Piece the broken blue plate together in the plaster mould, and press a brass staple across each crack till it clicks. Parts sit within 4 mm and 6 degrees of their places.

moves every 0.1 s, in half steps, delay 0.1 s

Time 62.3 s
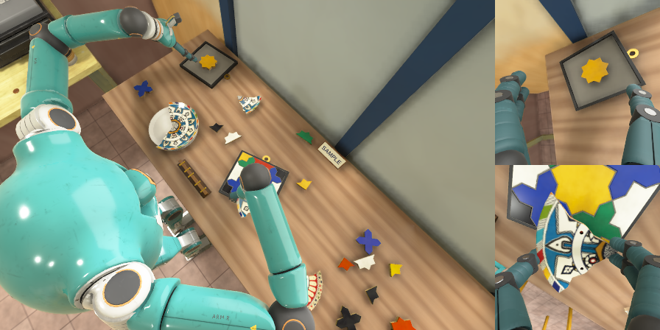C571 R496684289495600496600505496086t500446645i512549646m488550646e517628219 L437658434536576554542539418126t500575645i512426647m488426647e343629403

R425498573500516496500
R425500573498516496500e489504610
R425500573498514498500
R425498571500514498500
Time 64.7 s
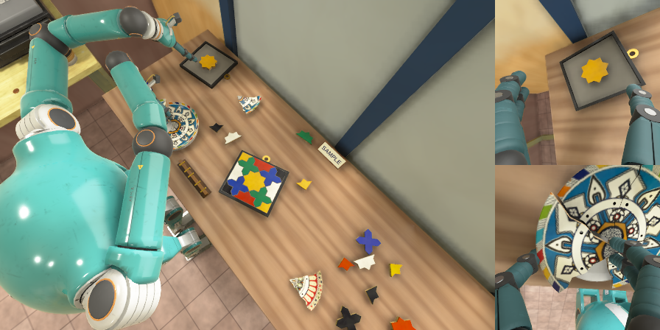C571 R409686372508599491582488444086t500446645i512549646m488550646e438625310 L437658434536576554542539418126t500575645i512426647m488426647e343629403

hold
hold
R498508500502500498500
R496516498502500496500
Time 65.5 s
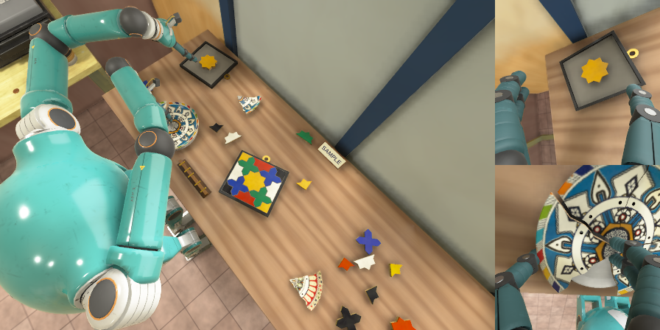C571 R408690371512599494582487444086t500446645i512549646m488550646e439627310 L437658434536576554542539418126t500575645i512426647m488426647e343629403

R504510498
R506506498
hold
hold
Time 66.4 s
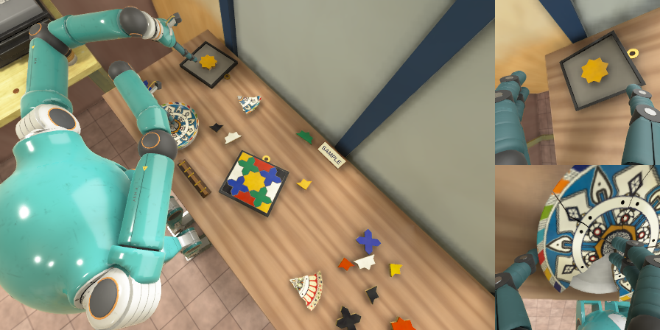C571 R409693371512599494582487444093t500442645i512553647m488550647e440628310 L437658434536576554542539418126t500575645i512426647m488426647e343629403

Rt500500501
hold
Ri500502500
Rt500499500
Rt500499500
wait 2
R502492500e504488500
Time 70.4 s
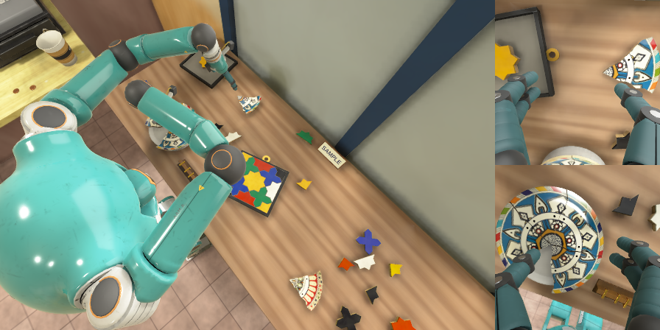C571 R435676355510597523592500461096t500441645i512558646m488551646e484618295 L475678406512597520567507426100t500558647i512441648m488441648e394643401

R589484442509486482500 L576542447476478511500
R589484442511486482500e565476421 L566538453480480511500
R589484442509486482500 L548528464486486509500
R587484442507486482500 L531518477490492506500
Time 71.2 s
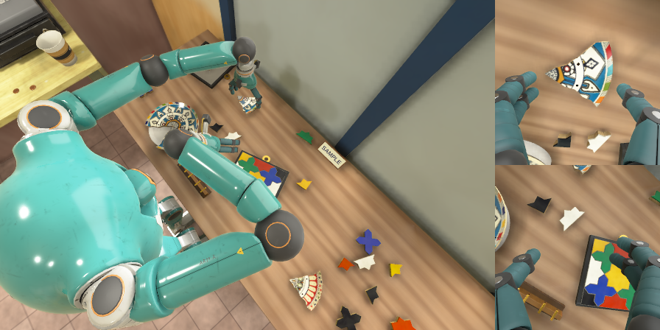C571 R477669327528587540596477482096t500441645i512558646m488551646e513610251 L494688392499600500579501439106t500562646i512439647m488439647e420644385

R581486433499488482500
R579488431497488482500
R579488429493488482500
R577490427491488484500e491482388
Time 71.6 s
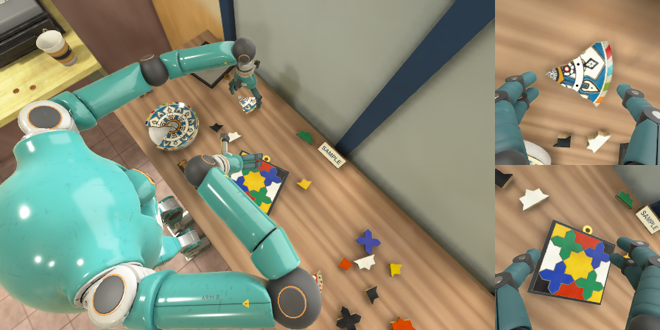C571 R493666314535584542593465490096t500441645i512558646m488551646e516608232 L494688392500600500579501439106t500562646i512439647m488439647e420644385

R573490425491490484500e483482389
R571490423489490482500e476486397
R571492421485490483500e468486405
R569490421483490483500
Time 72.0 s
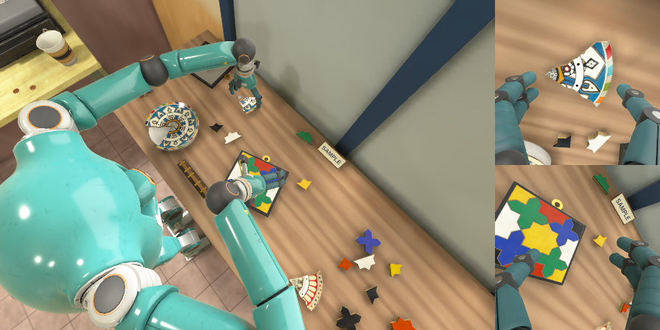C571 R510664297543582539588453502096t500441645i512558646m488551646e512604208 L494688392500600500579501439106t500562646i512439647m488439647e420644385

R568492419483490485500
R564494417481490485500
R564492417479490485500
R564492417477492485500
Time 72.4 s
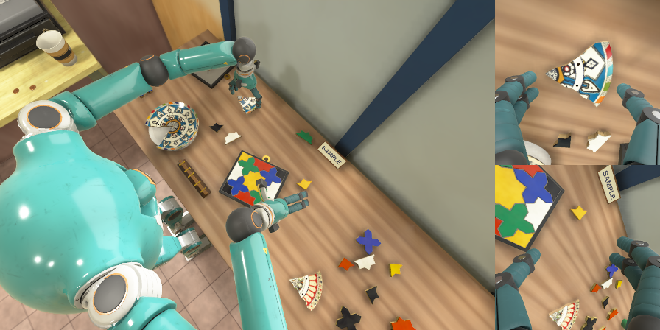C571 R525662278549581531582444516096t500441645i512558646m488551646e503602189 L494688392499600500579501439106t500562646i512439647m488439647e420644385

R562494415475492487500
R560494414475492487500
R560494414475492487500
R562494415474492489500
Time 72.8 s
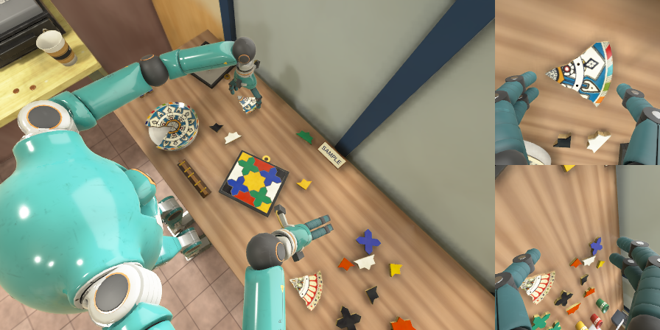C571 R539661259556581519574441532096t500441645i512558646m488551646e494601176 L494688392500600500579501439106t500562646i512439647m488439647e420644385

R562494415474492489500
R562494417474492489500
R557494420476492489500
R551494428478492491500
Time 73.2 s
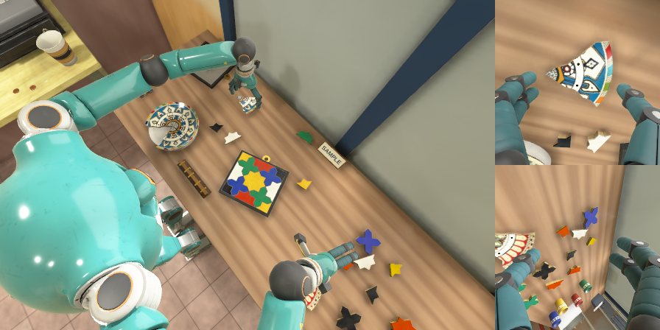C571 R553659240562578508567443548096t500441645i512558646m488551646e486601169 L494688392500600500579501439106t500562646i512439647m488439647e420644385

R536496448484494493500e486506489
R521498469490498496500
R511498486494500498500
hold
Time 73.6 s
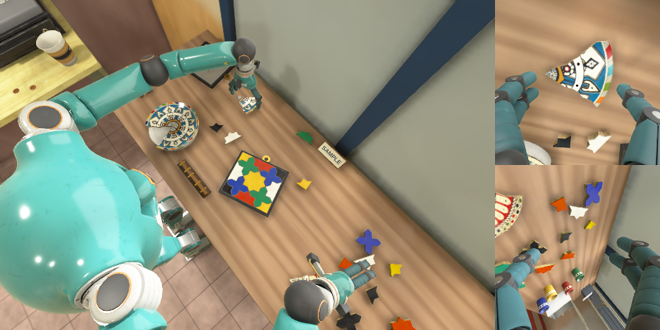C571 R560659230565576502563446556096t500441645i512558646m488551646e482601167 L494688392499600500579501439106t500562646i512439647m488439647e420644385

R500500500
hold
L500502500
L504510500498500498500
L508522502498500496500
L506530502
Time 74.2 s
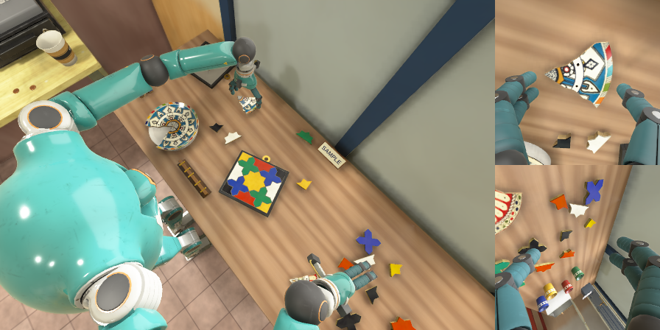C571 R560658229565576501563446556096t500441645i512558646m488551646e482601167 L494689392500600500579500439106t500562646i512439647m488439647e420645385

L502534500
L500528500
L498518500
hold
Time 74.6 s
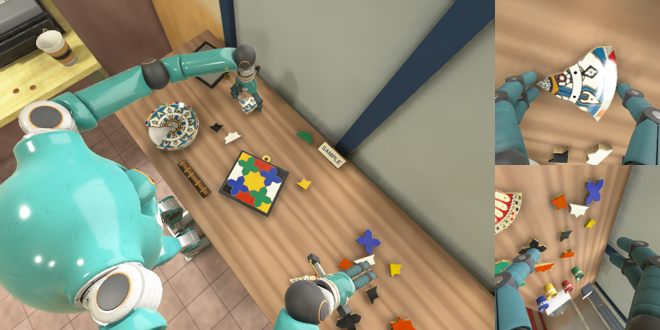C571 R560658229565576501563446556096t500441645i512558646m488551646e482601167 L495696392501600499579499439106t500562646i512439647m488439647e420647385

hold
L500506500498500500500t500494500i500504500m500505500
Lt500486500i500512500m500512500
Li500513500m500513500
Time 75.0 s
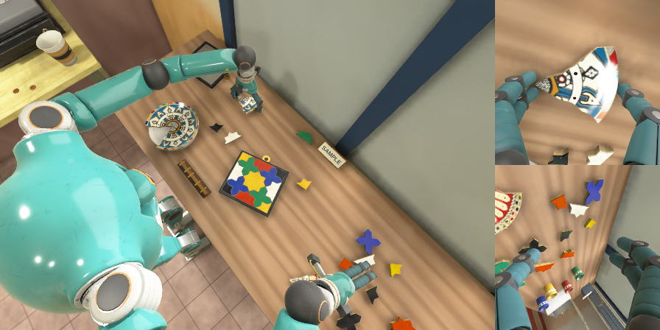C571 R560658229565576501563446556096t500441645i512558646m488551646e482601167 L495696392501600500579499439105t500561646i512439646m488439646e420647384

Lt500492500i500513501m500514501
Lt500498500i500506501m500507501
Lt500505501i500503501m500503501
Lt500502501i500505501m500505501
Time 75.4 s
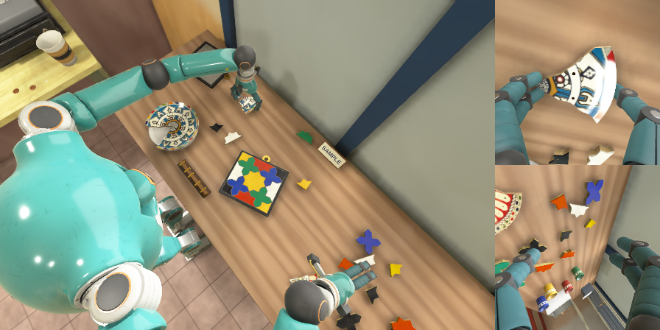C571 R560658229565576501563446556096t500441645i512558646m488551646e482601167 L495696392501600500579499439089t500553646i512446646m488447646e420647384

Li500504501m500504501
Lt500497500i500508501m500508501
hold
Li500507500
Lm500507500
Lt500498500
Lt500497500
L500502500490500490500t500496500i500506500m500507500
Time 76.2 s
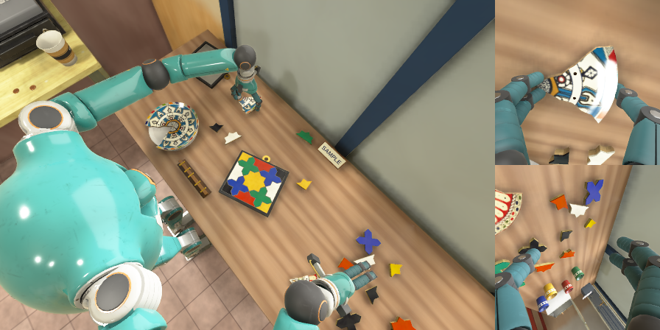C571 R560658229565576501563446556096t500441645i512558646m488551646e482601167 L494696393500600500579500439088t500554646i512449646m488449646e420647384

L498496500485500479500
L496492502481500475500t500496500
L496486502481500477500
L500468500490502490500
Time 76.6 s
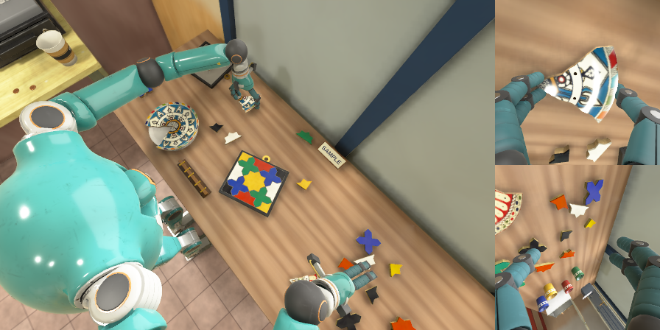C571 R560658229565576501563446556096t500441645i512558646m488551646e482601167 L494694393513599490578484439087t500554646i512449646m488450646e414650388

L502448498504504504500
L492442492512512511500
L479452485512522511500
L469466485510530506500
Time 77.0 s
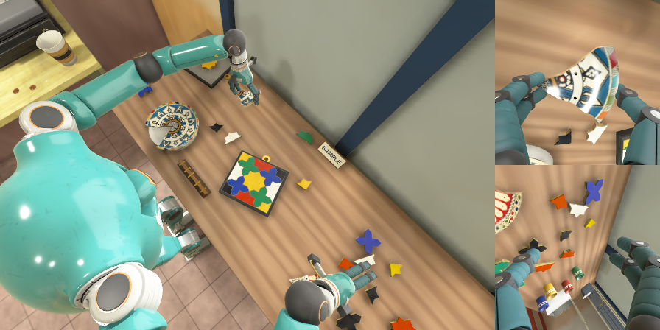C571 R560658229565576501563446556096t500441645i512558646m488551646e482601167 L492683391509599493572489432087t500554646i512450646m488451646e414644390

L465480484508534504500e477484519
L463490484504536502500e471480523
L465490482502536502500e469478523
L463492482504536502500e471484521
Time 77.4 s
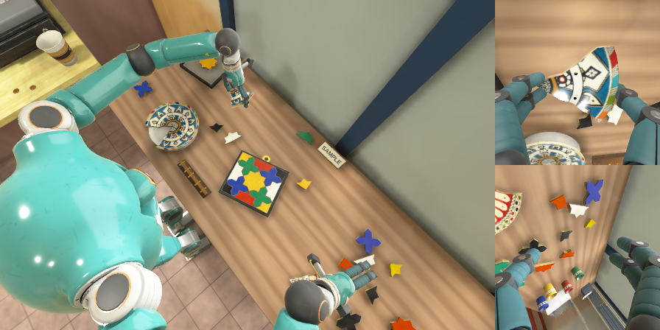C571 R560658229565576501563446556096t500441645i512558646m488551646e482601167 L485679388506600496554493416087t500554646i512450646m488451646e410641394

L465490482504536502500e473482519
L465488482502536502500e473476519
L465490484502534502500e473482515
L463490484502534502500e475490513
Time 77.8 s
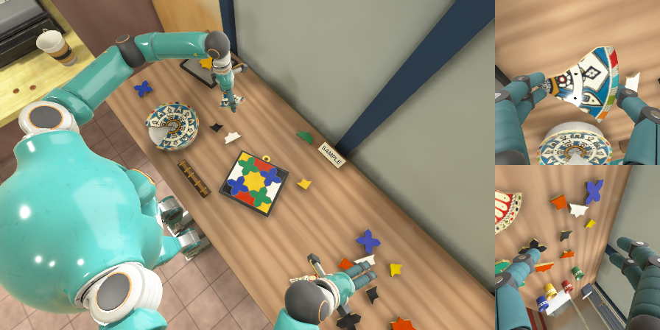C571 R560658229565576501563446556096t500441645i512558646m488551646e482601167 L477678384504600498529497404087t500554646i512450646m488451646e403637398

L463488482502536502500e475482513
L463492482504536504500e475474513
L465488484502534502500e478478511
L469492487500530502500e482490507
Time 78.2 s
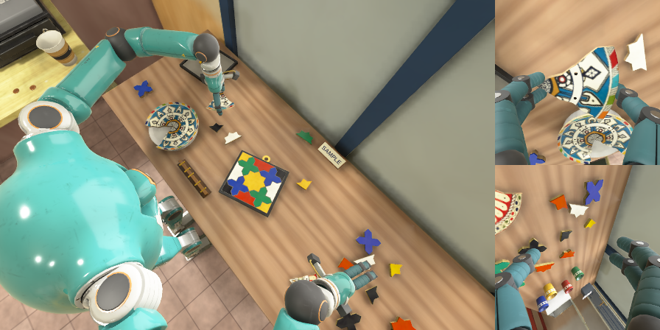C571 R560658229565576501563446556096t500441645i512558646m488551646e482601167 L467675380501600500499500400087t500554646i512450646m488451646e396632402

L476494489502524502500
L488496493
L496500498500502502500
hold
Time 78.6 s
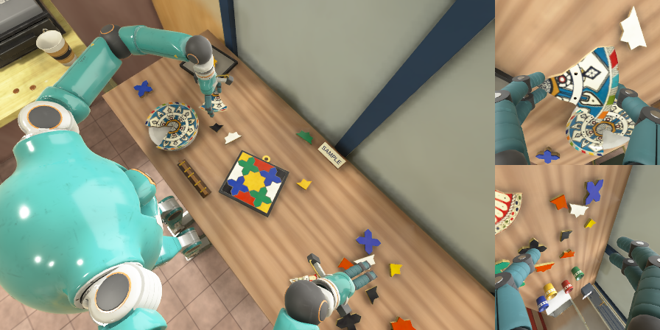C571 R560658229565576501563446556096t500441645i512558646m488551646e482601167 L464674378500600501488501401087t500554646i512450646m488451646e394631402

hold
B495500503
B483499511
B468498520
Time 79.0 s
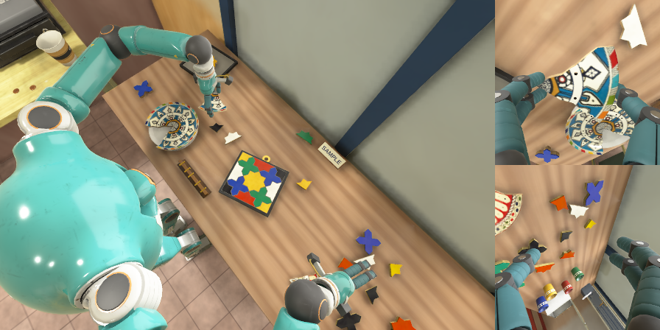C571 R560659230564576501562446557096t500441645i512558646m488551646e482601167 L462675378500600500489500401087t500554646i512450646m488451646e394631402

B458498526
B457498526
B465498521
B481499512
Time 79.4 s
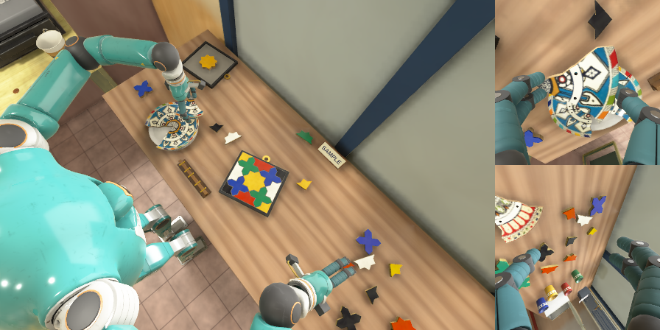C571 R547658231565576506558446561096t500441645i512558646m488551646e476601163 L439674372500600501497501400087t500554646i512450646m488451646e371631392

hold
hold
hold
hold
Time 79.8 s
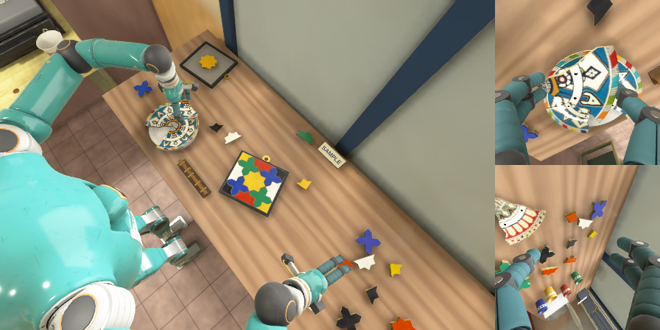C571 R547659232564576507557446562096t500441645i512558646m488551646e475601162 L437675372500600500498500400087t500554646i512450646m488451646e365631388

hold
hold
hold
L492502496500508500500
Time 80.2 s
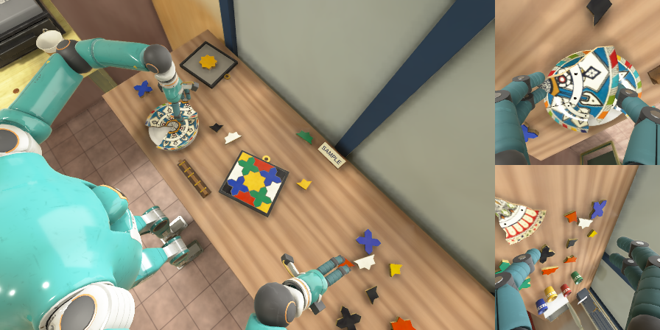C571 R546658232564576507557446562096t500441645i512558646m488551646e475601162 L436674371500600500498500400087t500554646i512450646m488451646e365631389

L480504489502518498500
L471506485502528496500
L467508481502532496500
L465510480502534498500
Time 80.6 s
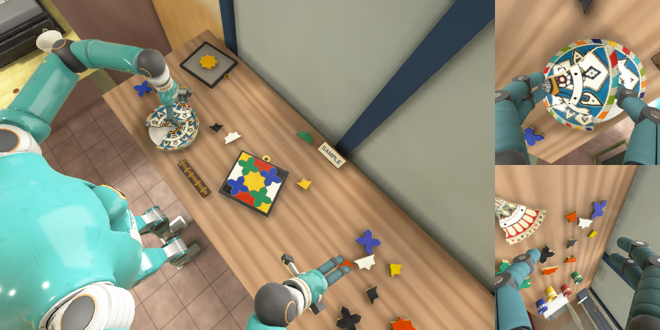C571 R546658232564576507557446562096t500441645i512558646m488551646e475601162 L432676369502600502482502402087t500554646i512450646m488451646e361631389

L465510480502534498500
L465510480502534496500
L467508481502534496500
L465508480502534498500
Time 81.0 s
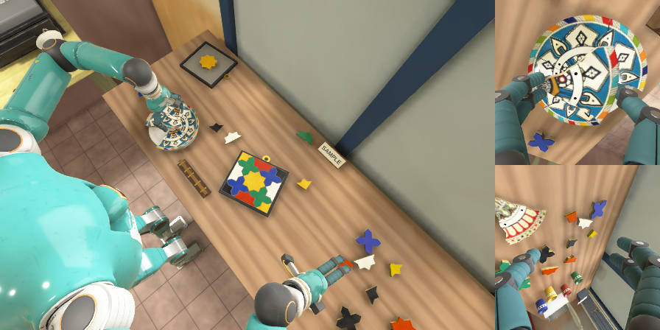C571 R546658232564576507557446562096t500441645i512558646m488551646e475601162 L423678364505600503454505411087t500554646i512450646m488451646e351632390

L467510481502534498500
L465510482504534498500
L465508480504534498500
L465510480504534498500
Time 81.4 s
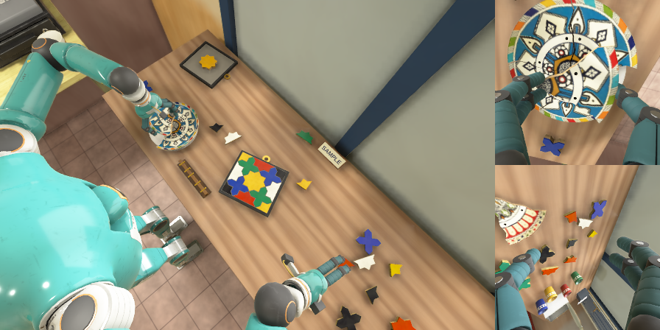C571 R546658232564576507557446562096t500441645i512558646m488551646e475601162 L416680360508600504435508424087t500554646i512450646m488451646e346631391

L467510483504534498500
L467512481504532498500
L467512483504530498500
L477518487504522500500
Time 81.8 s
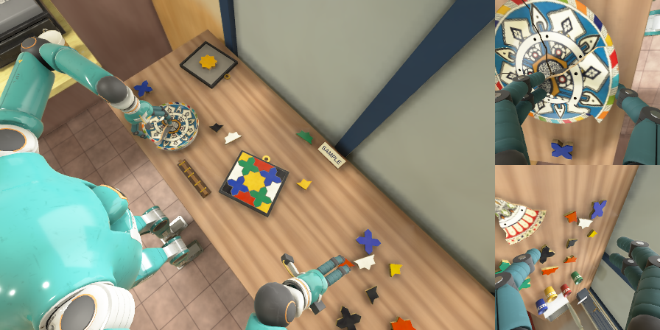C571 R546658232564576507557446562096t500441645i512558646m488551646e475601162 L409683356510599505418512444087t500554646i512450646m488451646e339630390

L488520493502512500500
L498514498
hold
hold
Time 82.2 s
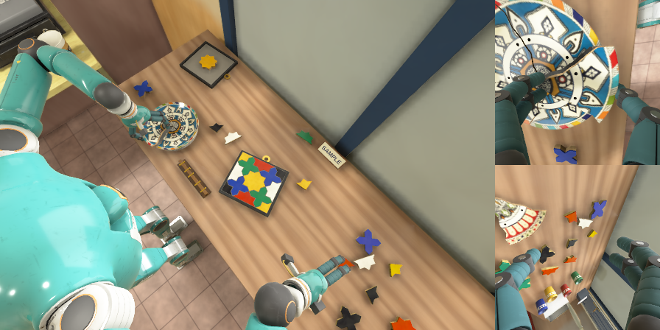C571 R546658232564576507557446562096t500441645i512558646m488551646e475601162 L407686355511599506414513451087t500554646i512450646m488451646e336631390

hold
L500504504
L502510508
L502514506
L500514504
